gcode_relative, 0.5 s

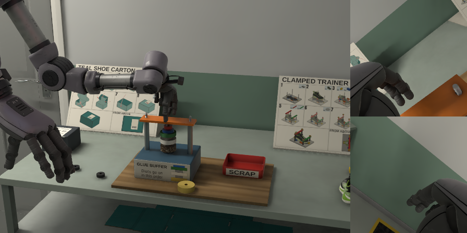R 487 -386 390, 0 0 -100, 100 0 0, 96, tips 15 -12 123, 26 105 124, 5 106 125, -16 106 122, -40 102 103. L 514 413 225, 0 0 -100, 0 -100 0, 60, tips 15 -9 125, 24 -84 125, 5 -84 125, -11 -40 66, -27 -38 59. Base. Camera 928 -1095 763, -24 91 -33, 97 25 0

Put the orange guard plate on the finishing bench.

T2 G91 G1 X0.3 Y0.3 Z-12.2 A0.0 B0.0 C0.0 S59.9
T2 M100 (index) 0.0 1.3 0.0
T2 M100 (middle) 0.0 1.0 -0.3
